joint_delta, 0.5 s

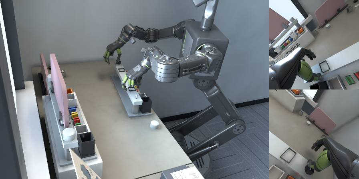R joints 52 40 -48 112 46 -83 34, 509 -142 137, 1 0 -100, 94 35 1, 40, tips 18 19 123, 24 74 125, 6 75 126, -10 40 66, -21 39 60. L joints 98 43 -106 135 53 -93 114, 398 154 139, -1 0 -100, -94 -33 1, 58, tips 15 -10 125, 23 -83 126, 6 -83 126, -10 -40 66, -22 -39 59. Torso joints 358. Base. Camera 508 1351 879, -9 -84 -53, -99 4 10

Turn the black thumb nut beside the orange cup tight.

R481554529571533482515501t497500501m500501500r500500500l500500500 L500500500500500500500501t500500500i500499500m500500500l500500500 B500500500
